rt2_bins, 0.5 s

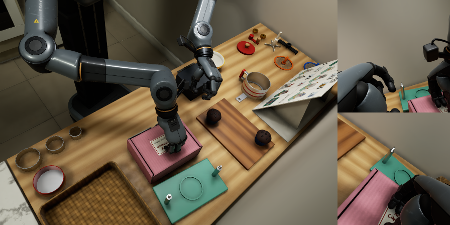R 659 -266 94, -20 7 -98, 93 -30 -21, 25, tips 17 26 123, 25 66 124, 6 67 124, -14 68 121. L 655 -119 180, 19 -58 -79, -92 18 -35, 16, tips 17 -24 107, 26 -69 109, 6 -44 75, -13 -41 67. Base. Camera 820 -636 819, -26 51 -82, 78 62 13

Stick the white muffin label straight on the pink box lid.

0 114 132 143 128 128 128 186 128 128 128 128 128 128 128 128 128 128 128 128 128 128 128 128 128 128 212 128 128 128 128 128 128 128 128 128 128 128 128 128 128 128
